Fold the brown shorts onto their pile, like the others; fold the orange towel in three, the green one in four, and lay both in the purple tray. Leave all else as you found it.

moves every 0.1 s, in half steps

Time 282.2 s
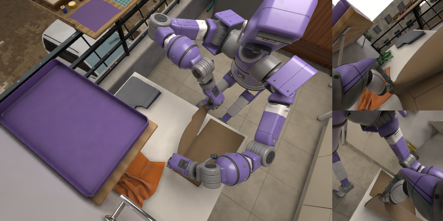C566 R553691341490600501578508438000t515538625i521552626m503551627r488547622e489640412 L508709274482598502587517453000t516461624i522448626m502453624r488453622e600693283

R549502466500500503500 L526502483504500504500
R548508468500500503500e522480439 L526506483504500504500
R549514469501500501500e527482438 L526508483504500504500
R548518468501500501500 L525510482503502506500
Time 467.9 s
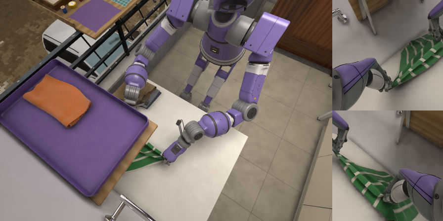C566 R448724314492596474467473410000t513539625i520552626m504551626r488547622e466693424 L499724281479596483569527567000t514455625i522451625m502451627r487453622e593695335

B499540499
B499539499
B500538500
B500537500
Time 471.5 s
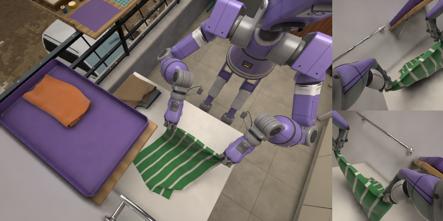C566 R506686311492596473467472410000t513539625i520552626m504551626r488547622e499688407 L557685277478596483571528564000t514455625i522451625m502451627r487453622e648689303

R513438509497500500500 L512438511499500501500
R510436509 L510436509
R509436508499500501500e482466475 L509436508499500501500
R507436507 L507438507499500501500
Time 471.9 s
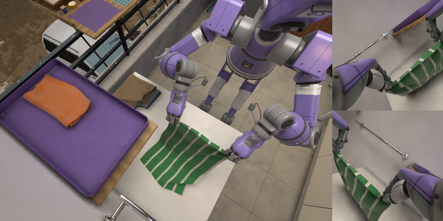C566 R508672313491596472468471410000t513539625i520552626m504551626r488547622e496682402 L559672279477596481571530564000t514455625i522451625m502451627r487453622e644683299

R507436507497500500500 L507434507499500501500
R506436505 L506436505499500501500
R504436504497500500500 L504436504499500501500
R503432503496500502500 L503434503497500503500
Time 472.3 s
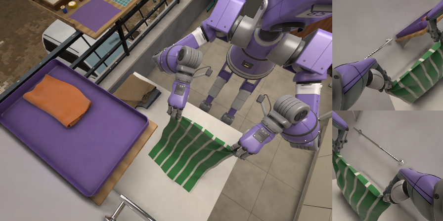C566 R509660314491595470467469411000t513539625i520552626m504551626r488547622e494675396 L560660280476595480570531564000t514455625i522451625m502451627r487453622e639676295

R501436501496500502500 L501436501497500503500
R500436503496500502500 L501436501496500504500e488452481
R501434501494500503500 L501434501496500504500e502440477
R501440501494500503500e489456488 L501440501496500504500e512436478
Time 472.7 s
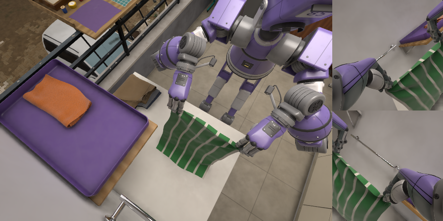C566 R509646314490594467468465412000t513539625i520552626m504551626r488547622e492667390 L560646281473594478569535563000t514455625i522451625m502451627r487453622e637666291

R501450501496500502500e484454499 L501450501497500503500e512446484
R499462501e487464502 L501462501497500503500e507462490
R499474501497500500500 L500474500
R500486500 L500486500
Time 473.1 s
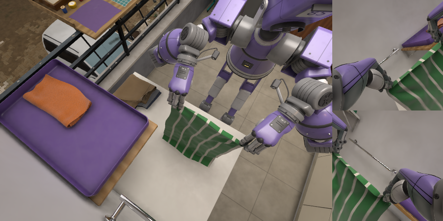C566 R509637315489593464468463413000t513539625i520552626m504551626r488547622e490659389 L560637281471593476569537563000t514455625i522451625m502451627r487453622e638657288

L500496500
hold
hold
hold
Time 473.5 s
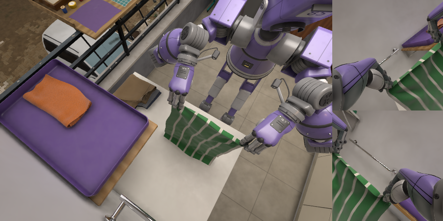C566 R510637315489593464468463413000t513539625i520552626m504551626r488547622e490659389 L560637281471593476569537563000t514455625i522451625m502451627r487453622e638657288

hold
hold
hold
hold
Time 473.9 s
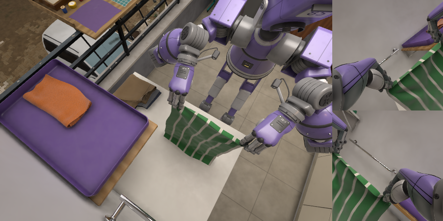C566 R510637314489593464468463413000t513539625i520552626m504551626r488547622e490659389 L560637281471593476569537562000t514455625i522451625m502451627r487453622e638657288

hold
hold
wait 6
R500494497 L500494497
R498490493 L500486494
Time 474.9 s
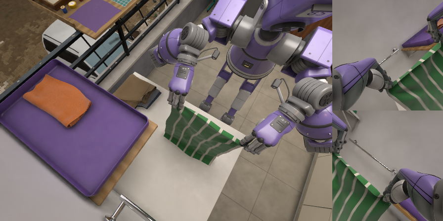C566 R510637314489593464468463413000t513539625i520552626m504551626r488547622e490659389 L560637281471593476569537562000t514455625i522451625m502451627r487453622e638657288

R499484489 L499478489
R501480484 L498474485
R499476480 L499468480
R497474476 L497466476
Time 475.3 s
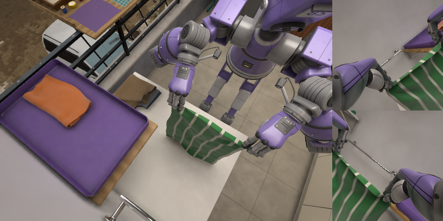C566 R509633311489593464468463413000t513539625i520552626m504551626r488547622e491655385 L560631277472593476569537563000t514455625i522451625m502451627r487453622e636653287

R496476469 L494468471499500501500
R493482466 L493476466
R490486461 L492482461
R491492459 L489488458
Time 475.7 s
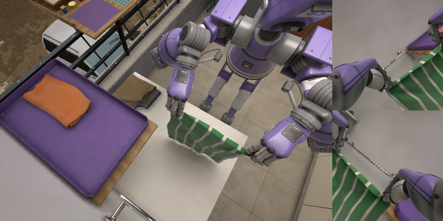C566 R508629304489593465468463413000t513539625i520552626m504551626r488547622e493651380 L559626271471593476569537562000t514455625i522451625m502451627r487453622e635649287

R488494457 L487490458
R487498458 L487492458
R485498460 L487494458
R485496460 L487496458
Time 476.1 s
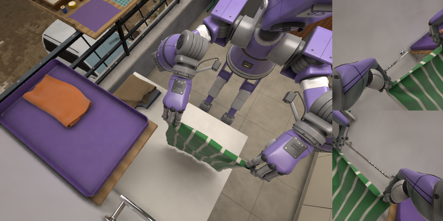C566 R505628295489593465468463413000t513539625i520552626m504551626r488547622e495649376 L556624261471593476569537562000t514455625i522451625m502451627r487453622e633647287

R485498460 L485496460
R485500460 L484496458
R485500462 L485498462
R486498468 L487500469
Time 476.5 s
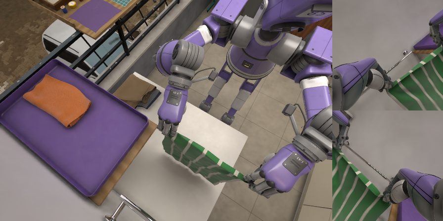C566 R502627287489593465468463413000t513539625i520552626m504551626r488547622e498647372 L553623253471593476569537562000t514455625i522451625m502451627r487453622e630645287

R490498475 L490498478
R492500485 L494498483
R498500493 L497500492
hold
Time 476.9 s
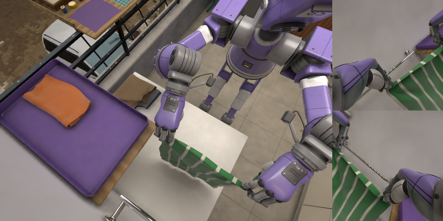C566 R500627283489593464468463413000t513539625i520552626m504551626r488547622e499646370 L551623249471593476569538562000t514455625i522451625m502451627r487453622e629644287

hold
hold
hold
hold
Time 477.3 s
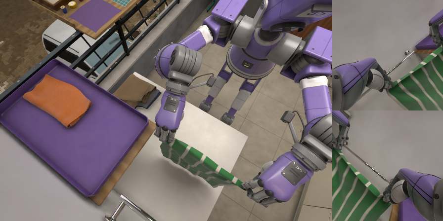C566 R501627283489593464468463413000t513539625i520552626m504551626r488547622e499646370 L551623249471593476568538562000t514455625i522451625m502451627r487453622e629645287

hold
hold
hold
hold
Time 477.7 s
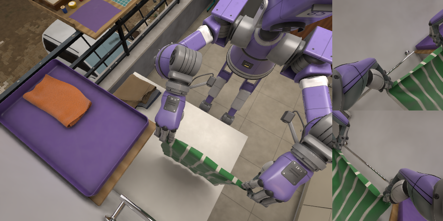C566 R501627283489593464468463413000t513539625i520552626m504551626r488547622e499646370 L551623249471593476568538562000t514455625i522451625m502451627r487453622e629645287

hold
hold
hold
hold
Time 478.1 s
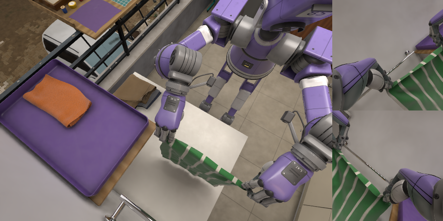C566 R501627283489593464468463413000t513539625i520552626m504551626r488547622e499646371 L551623249471593476568538562000t514455625i522451625m502451627r487453622e629645287

hold
hold
hold
hold
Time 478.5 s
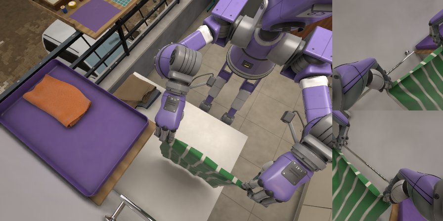C566 R501627283489593464468463413000t513539625i520552626m504551626r488547622e499646371 L551623249471593476568538562000t514455625i522451625m502451627r487453622e629645287

hold
hold
hold
hold
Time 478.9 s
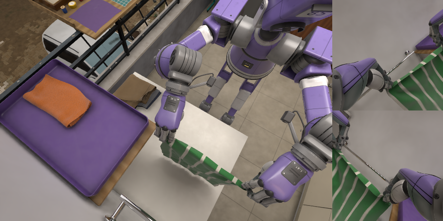C566 R501627283489593464468463413000t513539625i520552626m504551626r488547622e499646371 L551623249471593476568538562000t514455625i522451625m502451627r487453622e629645287

hold
hold
R500508500 L500508500
R500516500 L500516500
R500528503 L503526503
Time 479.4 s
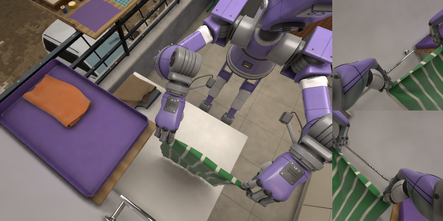C566 R501629283489593464468463413000t513539625i520552626m504551626r488547622e499648371 L551625249471593476568538562000t514455625i522451625m502451627r487453622e629646287

R505534507 L505534507501500499500
R512536516503500500500 L511538518503500497500
R518536527504498498500 L518536527503500497500
R521536533506500497500 L523534531504500496500
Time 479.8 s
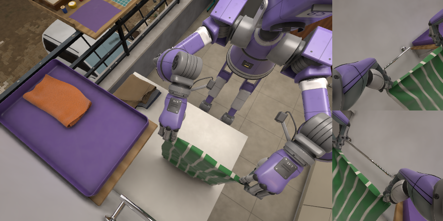C566 R503637287490593466468464412000t513539625i520552626m504551626r488547622e498654374 L554633254472593477569536563000t514455625i522451625m502451627r487453622e633652288

R523536534506500497500 L521536533504500496500
R520536532507500498500 L520536532505500494500
R521538530508500497500 L520538532505500494500
R521536530508500497500e492516517 L521536530505500494500
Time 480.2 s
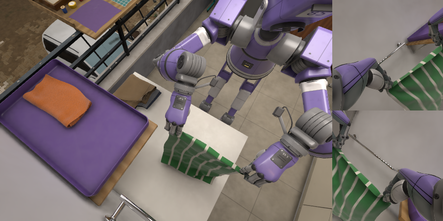C566 R507644293491595469468468411000t513539625i520552626m504551626r488547622e496659378 L558640260475595480570532564000t514455625i522451625m502451627r487453622e638657288

R521536530508500497500 L521536530505502494500e527518503
R521536530508500497500 L520536532505502494500
R521536530508500497500 L520536532507500493500
R520538532507500498500 L518538530507500493500
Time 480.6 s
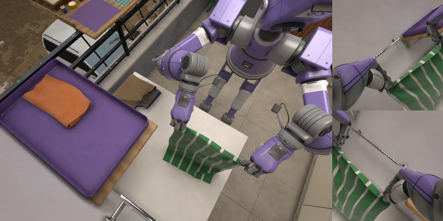C566 R513653301493597475467475409000t513539625i520552626m504551626r488547622e495663381 L563649267480597484572525565000t514455625i522451625m502451627r487453622e643661289

R518536530507500498500 L520536529505500494500
R520536529508498497500 L521538530505500494500
R521536530508500497500 L521536530505500494500
R521536530508500497500 L521536530505500494500
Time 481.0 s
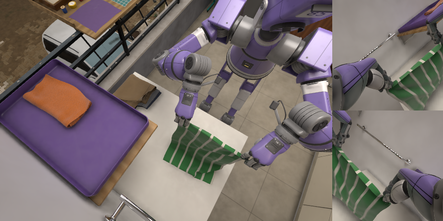C566 R517661307495598480467480408000t513539625i520552626m504551626r488547622e495668385 L567657274484598487572520566000t514455625i522451625m502451627r487453622e647665291

R521536530508500497500 L520536532507500493500
R521536530510500498500e493506520 L518536530507500493500
R521538530511500497500e487496526 L518538530508500491500
R520536529511500497500e488496522 L520538532508500491500
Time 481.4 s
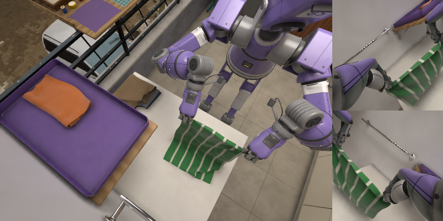C566 R521668314497599487466487407000t513539625i520552626m504551626r488547622e494670389 L572665280489599492573513567000t514454625i522451625m502451627r487453622e651668292

R520536529513500495500e491498522 L520536532508500491500e526500502
R520536529513500495500e490496520 L520536529508500491500e533490503
R521536530510500495500e491498522 L520536529508500491500e529494504
R521536530510498495500e493498520 L520536529508500491500
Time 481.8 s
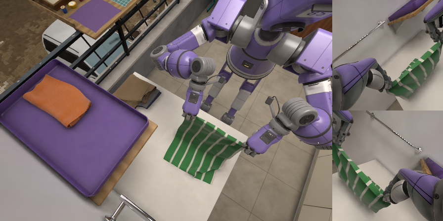C566 R526676321500600495466495406000t513539625i520552626m504551626r488547622e492669394 L576672287496600498574505567000t514454625i522451625m502451627r487453622e657668293

R520538532513498495500e490494520 L520538532508500491500
R520536529513500495500e494498516 L520536532508500491500e523500507
R520536529511500497500e499506513 L520536529508500491500e529490504
R518532527508500497500e496502513 L518532525508502491500e523494505
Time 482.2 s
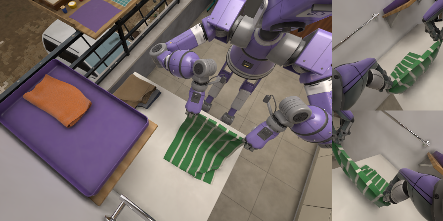C566 R530683326503600502466503406000t513539625i520552626m504551626r488547622e491669398 L580679293501600503574497568000t514454625i522451625m502451627r487453622e662668295

R517530523508500497500e494492513 L515528525507502493500e514504505
R512520516508500497500e495492509 L511520518504500496500e509506505
R508514512 L508516512504500496500e507504504
R505508507
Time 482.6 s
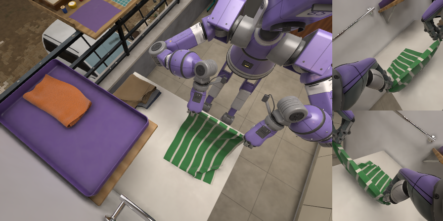C566 R533688331505600507467508406000t513539625i520552626m504551626r488547622e490668400 L583684297506600507574491567000t514454625i522451625m502451627r487453622e664669296

L501502501
hold
hold
hold
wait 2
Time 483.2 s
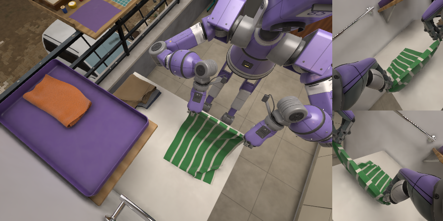C566 R533688331505600507466508406000t513539625i520552626m504551626r488547622e490669400 L583684297506600507574491567000t514454625i522451625m502451627r487453622e664669296

R495500493 L497500494
R491502486 L492502488499500501500
R485504478 L486504479
R480504468499500501500 L480506471
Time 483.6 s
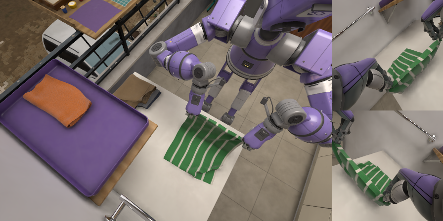C566 R531689327504600507466508406000t513539625i520552626m504551626r488547622e490669399 L581685294505600507574492567000t514454625i522451625m502451627r487453622e663669296

R475506462 L476508464499500501500
R472510459497500500500 L474510460
R472514459 L472514459497500503500
R472516459497500500500 L471518460
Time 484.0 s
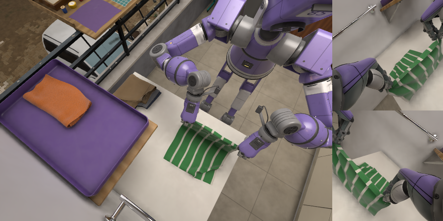C566 R525691319504600506466507406000t513539625i520552626m504551626r488547622e491669397 L575687286504600506574493567000t514454625i522451625m502451627r487453622e660671295

R474520460 L474522460
R474522460499500501500 L475524462
R473526462 L475526462499500501500
R474526463497500500500 L475528462
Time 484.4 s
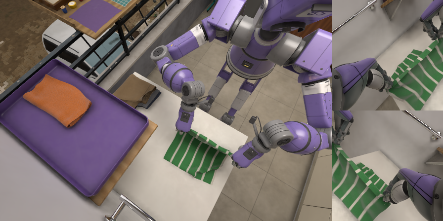C566 R519696310504600506466507406000t513539625i520552626m504551626r488547622e492671395 L570693277503600506574494567000t514454625i522451625m502451627r487453622e656673295

R476528464 L476530464
R477528466 L477530466497498503500
R476530464499500501500 L477534466
R477530466497500503500 L479534467499500501500
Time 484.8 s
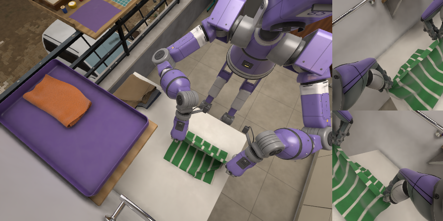C566 R514702303504600505467506406000t513539625i520552626m504551626r488547622e494673392 L565700270502600505574495567000t514454625i522451625m502451627r487453622e652675296

R479532470e504504490 L479536467
R479534470 L479536470499500501500
R479534470497500500500 L479538470
R483536471 L480538471
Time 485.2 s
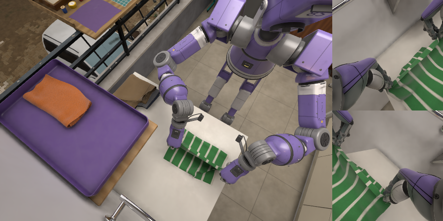C566 R510709296503600503467504406000t513539625i520552626m504551626r488547622e496674389 L560707263502600504574495567000t514454625i522451625m502451627r487453622e648678296

R482540473 L482542473499500501500
R483538474 L483542474
R483540477 L485544475
R486540479 L485546478
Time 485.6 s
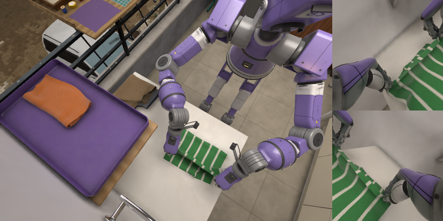C566 R506718291503600503467504406000t513539625i520552626m504551626r488547622e499676386 L557717258501600504574496567000t514454625i522451625m502451627r487453622e644680297

R488544481 L486548479e485506505
R486542482 L488546481
R488540484 L489540482
R491536486 L492538488
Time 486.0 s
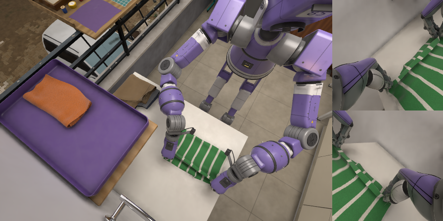C566 R504727287503600503467504406000t513539625i520552626m504551626r488547622e502679384 L554726254502600504574496567000t514454625i522451625m502451627r487453622e640682298

R495526490 L494528492
R497518494 L497520494
R497510497 L497510497
hold
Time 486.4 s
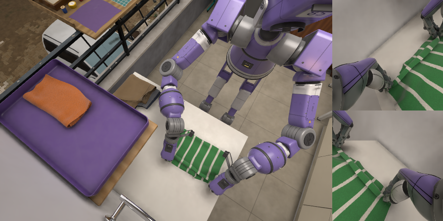C566 R503730286503600503466504406000t513539625i520552626m504551626r488547622e503680383 L553730253501600504574496567000t514454625i522451625m502451627r487453622e639683299

R500500500
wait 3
R500502500t503517493i500490496m501497497r499503500 L500502500t503484494i498509496m502505496r500497500
R500504500t502502497i501503499m500508499r499511501 L500504500t502502499i499495500m501492499r499489501
R499506499t502486499i501515500m500517499r500519501 L500506497501500499500t501518500i500482501m501481499r499479501
